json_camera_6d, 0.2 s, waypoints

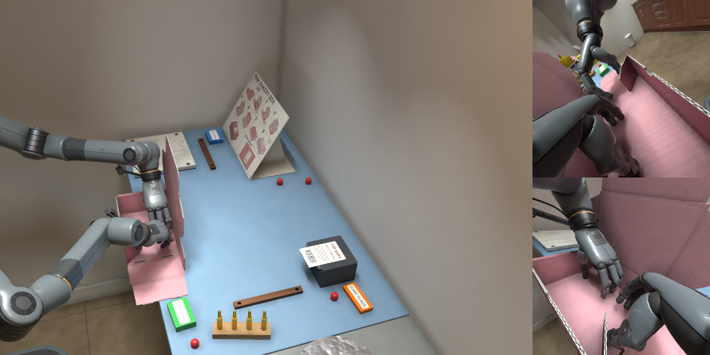R -347 190 1639, -30 52 80, 76 -37 53, 46, tips 17 13 124, 26 76 125, 6 76 125, -15 76 121. L -354 140 1748, -3 79 61, -38 -57 73, 69, tips 17 -4 124, 28 -90 125, 6 -89 124, -17 -91 121. Base. Camera 2059, 4 -80 -60
{"right": {"position": [-0.347, 0.190, 1.639], "rotation": [-0.572, -0.767, 0.289, 0.764, -0.371, 0.528], "gripper": 0.046, "thumb": [0.017, 0.013, 0.124], "index": [0.026, 0.076, 0.125], "middle": [0.006, 0.076, 0.125], "ring": [-0.015, 0.076, 0.121]}, "left": {"position": [-0.354, 0.140, 1.748], "rotation": [-0.926, 0.211, -0.314, -0.377, -0.571, 0.729], "gripper": 0.069, "thumb": [0.017, -0.004, 0.124], "index": [0.028, -0.090, 0.125], "middle": [0.006, -0.089, 0.124], "ring": [-0.017, -0.091, 0.121]}, "base": [0.000, 0.000, 0.000]}

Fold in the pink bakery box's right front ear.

{"right": {"position": [-0.330, 0.206, 1.618], "rotation": [-0.595, -0.689, 0.414, 0.780, -0.369, 0.506], "gripper": 0.043, "thumb": [0.017, 0.016, 0.124], "index": [0.026, 0.076, 0.125], "middle": [0.006, 0.076, 0.125], "ring": [-0.015, 0.076, 0.121]}, "left": {"position": [-0.356, 0.148, 1.758], "rotation": [-0.925, 0.204, -0.321, -0.378, -0.572, 0.728], "gripper": 0.071, "thumb": [0.017, -0.003, 0.124], "index": [0.027, -0.091, 0.125], "middle": [0.006, -0.091, 0.125], "ring": [-0.017, -0.091, 0.121]}, "base": [0.000, 0.000, 0.000]}
